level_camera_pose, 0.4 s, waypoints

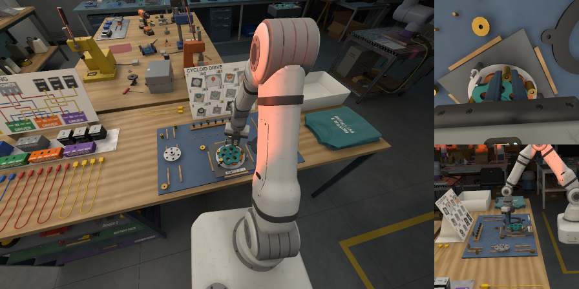R 95 651 520, 0 100 0, 98 0 -19, 15. Base. Head -6 52. Camera 708, 0 79 62, 100 0 0
R524663380500600500598500481015 B500500500 E500500

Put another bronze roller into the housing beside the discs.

R524663380500600501598500481030
